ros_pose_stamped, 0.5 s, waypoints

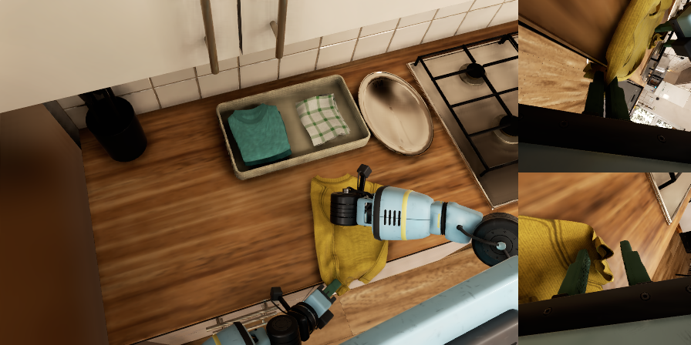R 593 -184 948, 11 -79 -61, -34 -60 72, 40. L 431 35 922, 38 -79 -49, 22 -44 87, 5. Base. Camera 330 266 1944, 40 -13 -91, -29 -96 1
right_pose: {position: {x: 0.5933, y: -0.1835, z: 0.9483}, orientation: {x: 0.886, y: -0.133, z: 0.127, w: 0.426}}
right_gripper: {position: 0.0402}
left_pose: {position: {x: 0.4309, y: 0.0349, z: 0.9224}, orientation: {x: 0.840, y: 0.194, z: 0.111, w: 0.495}}
left_gripper: {position: 0.0047}
base: {forward: 0.0000, left: 0.0000, turn_left: 0.000}

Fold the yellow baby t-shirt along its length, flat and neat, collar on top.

right_pose: {position: {x: 0.5957, y: -0.2049, z: 0.9495}, orientation: {x: 0.886, y: -0.133, z: 0.128, w: 0.426}}
left_pose: {position: {x: 0.4309, y: 0.0350, z: 0.9223}, orientation: {x: 0.840, y: 0.194, z: 0.111, w: 0.495}}
left_gripper: {position: 0.0023}
